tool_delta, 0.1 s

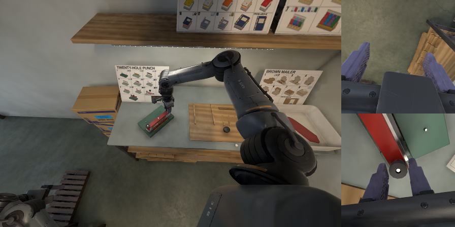R -22 698 475, 0 100 0, -48 0 87, 36. L -537 660 -63, 0 100 0, 0 0 100, 94. Base. Camera 811, 0 85 53, 100 0 0

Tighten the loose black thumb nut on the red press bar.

R500500500500500445488 L500500500
